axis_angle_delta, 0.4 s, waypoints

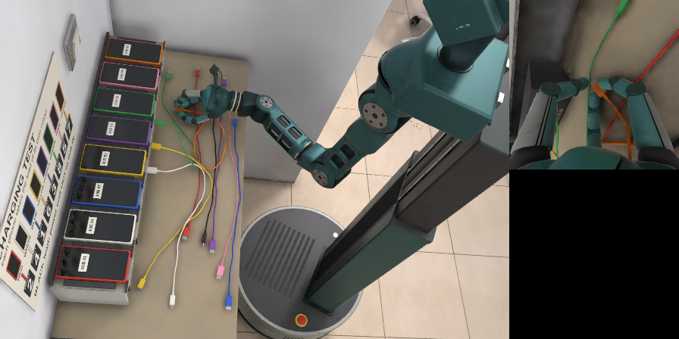R 577 -31 23, 80 27 -54, -51 -17 -84, 20, tips 0 -18 152, 15 9 152, -16 9 153. Base. Camera 205 733 1228, 7 -49 -87, -89 -41 17

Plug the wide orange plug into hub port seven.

position: 0.0 0.0 -0.7; rotation: -0.39 0.89 -0.23 0.2; gripper: 2.1; thumb: 0.0 0.0 0.0; index: 0.0 0.0 0.0; middle: 0.0 0.0 0.0
base: 0.0 0.0 0.0
